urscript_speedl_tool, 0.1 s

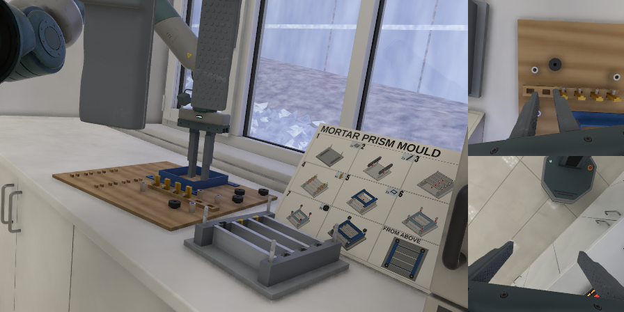R -30 14 232, 0 100 0, 21 0 98, 128. L -60 264 1058, 1 100 -1, -90 2 45, 28. Base. Camera 361, 2 19 98, 99 -13 0

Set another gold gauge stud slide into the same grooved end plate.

speedl(in_tool([0.000, 0.000, 0.000, 0.00, 0.00, 0.00]), a=5) # right
rq_move(0) # right
speedl(in_tool([-0.026, 0.057, 0.050, 0.01, -0.01, 0.19]), a=5) # left
rq_move(199) # left
set_base([0.000, 0.000, 0.00])
